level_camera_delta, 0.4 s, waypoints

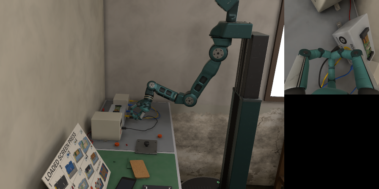R -37 738 1663, -60 80 4, -33 -30 89, 1, tips 0 -9 137, 5 3 135, -9 5 137. Base. Camera 791, 1 33 95, 100 -3 0

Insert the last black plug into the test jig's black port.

R496509500499499499499t500506496i496498497m507496494 B500500500
